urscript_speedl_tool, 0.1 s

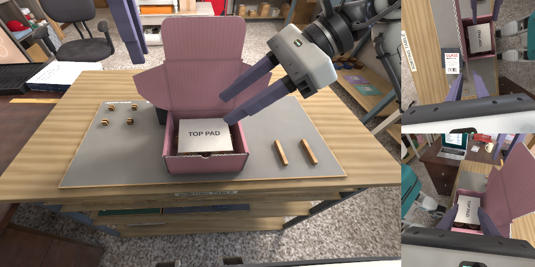R 59 232 267, -71 71 -3, -5 -1 100, 59. L -124 155 343, 5 100 0, 5 0 -100, 30. Base. Head -3 50. Camera 414, 0 77 64, 100 0 0

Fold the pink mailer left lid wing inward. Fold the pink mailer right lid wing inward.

speedl(in_tool([-0.019, 0.071, -0.184, 0.01, -1.11, 0.08]), a=5) # right
rq_move(195) # right
speedl(in_tool([0.000, 0.000, 0.000, 0.00, 0.00, 0.00]), a=5) # left
rq_move(195) # left
set_base([0.000, 0.000, 0.00])
set_head([0.00, 0.00])
